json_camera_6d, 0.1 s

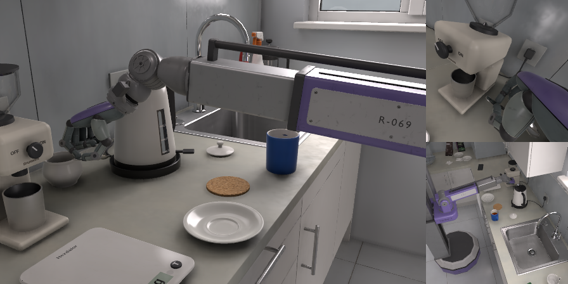R -262 41 809, -14 99 1, -97 -14 21, 0, tips 17 39 104, 19 55 103, 7 33 75, -8 29 68, -17 31 60. Camera 407, 0 -94 -33
{"arm": {"position": [-0.262, 0.041, 0.809], "rotation": [-0.206, -0.022, -0.978, -0.968, -0.141, 0.207], "gripper": 0.000, "thumb": [0.017, 0.039, 0.104], "index": [0.019, 0.055, 0.103], "middle": [0.007, 0.033, 0.075], "ring": [-0.008, 0.029, 0.068], "little": [-0.017, 0.031, 0.060]}}

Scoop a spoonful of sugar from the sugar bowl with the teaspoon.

{"arm": {"position": [-0.285, 0.022, 0.817], "rotation": [-0.316, -0.121, -0.941, -0.920, -0.202, 0.335], "gripper": 0.000, "thumb": [0.018, 0.041, 0.102], "index": [0.020, 0.052, 0.101], "middle": [0.007, 0.032, 0.075], "ring": [-0.008, 0.029, 0.066], "little": [-0.016, 0.031, 0.061]}}
